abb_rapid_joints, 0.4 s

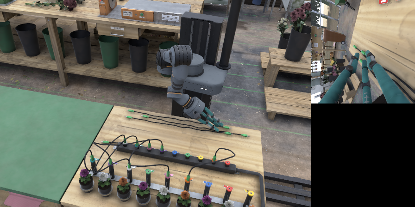R joints 46 -77 51 148 103 75 -11, 312 233 861, -11 81 -58, 90 -16 -40, 26. Torso joints 732. Base. Camera 1415 286 1861, -73 -27 -63, -36 93 2
MoveAbsJ [45.6,-77.2,50.7,147.9,102.8,74.9,-10.8], vmax, fine, tool0;
g_MoveTo 25.9;
Set_torso [732.0];
Set_base [0.0,0.0,0.0];

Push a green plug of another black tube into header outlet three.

MoveAbsJ [47.7,-81.4,54.9,147.7,104.6,79.4,-14.8], vmax, fine, tool0;
